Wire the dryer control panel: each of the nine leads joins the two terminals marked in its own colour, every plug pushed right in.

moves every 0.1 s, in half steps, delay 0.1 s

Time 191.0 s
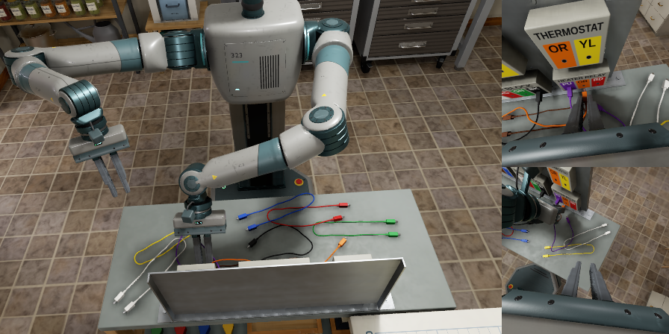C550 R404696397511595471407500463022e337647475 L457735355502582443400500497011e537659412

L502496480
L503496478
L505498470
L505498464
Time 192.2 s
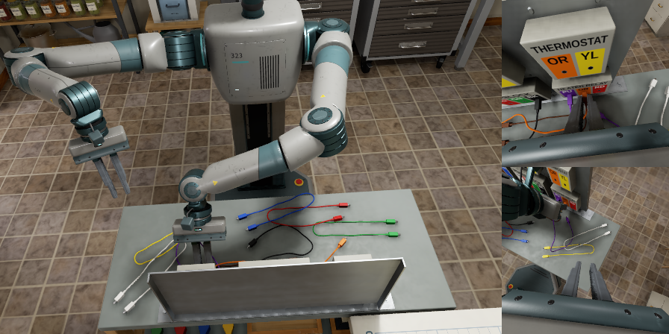C550 R404696397511595472407500463022e337647475 L457735350502582442400500497011e536659412

hold
L504496508503500499511
hold
hold
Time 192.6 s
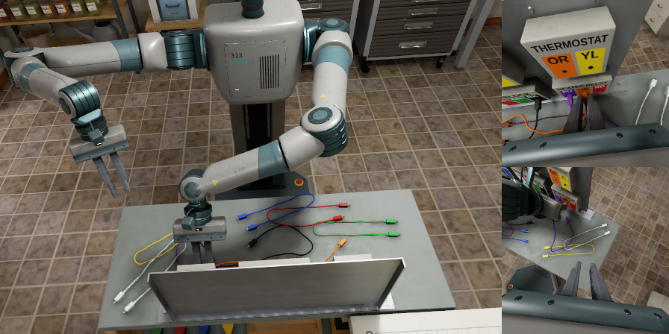C550 R404696397511595471407500463022e337647475 L458735351502582443400500497022e536659412

hold
L501496504
L505480516500498500500
L513458531500494500500
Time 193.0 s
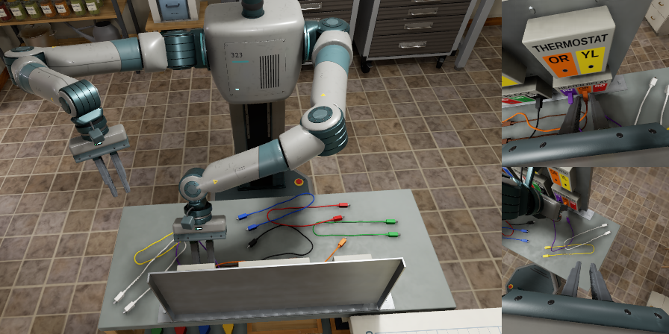C550 R404696397511595471407500463022e337647476 L458735352502582443400500497022e536658412

L538434545499482502500
L561424552499470502500
L585430551500460500500
L597440545501456498513e533456502
